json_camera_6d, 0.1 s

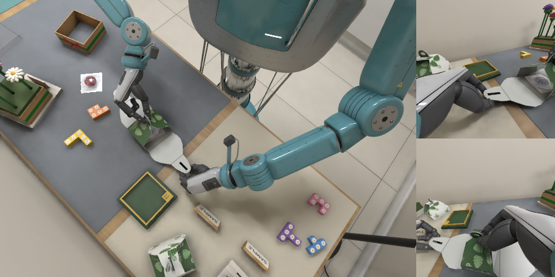R -181 -56 665, 41 77 48, -82 54 -16, 0, tips 17 37 124, 18 50 125, 6 45 63. L -62 94 691, -47 -19 86, 74 -61 27, 0, tips 15 -36 124, 16 -58 126, 6 -44 74. Base. Camera 705, 9 -32 -94
{"right": {"position": [-0.181, -0.056, 0.665], "rotation": [0.388, 0.330, -0.860, -0.824, 0.542, -0.164], "gripper": 0.000, "thumb": [0.017, 0.037, 0.124], "index": [0.018, 0.050, 0.125], "middle": [0.006, 0.045, 0.063]}, "left": {"position": [-0.062, 0.094, 0.691], "rotation": [-0.477, -0.767, -0.428, 0.744, -0.612, 0.268], "gripper": 0.000, "thumb": [0.015, -0.036, 0.124], "index": [0.016, -0.058, 0.126], "middle": [0.006, -0.044, 0.074]}, "base": [0.000, 0.000, 0.000]}

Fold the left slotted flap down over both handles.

{"right": {"position": [-0.181, -0.056, 0.666], "rotation": [0.383, 0.344, -0.858, -0.825, 0.545, -0.150], "gripper": 0.000, "thumb": [0.017, 0.050, 0.120], "index": [0.019, 0.038, 0.120], "middle": [0.006, 0.045, 0.064]}, "left": {"position": [-0.062, 0.092, 0.685], "rotation": [-0.477, -0.767, -0.428, 0.744, -0.612, 0.268], "gripper": 0.000, "thumb": [0.015, -0.035, 0.125], "index": [0.016, -0.058, 0.126], "middle": [0.006, -0.044, 0.074]}, "base": [0.000, 0.000, 0.000]}
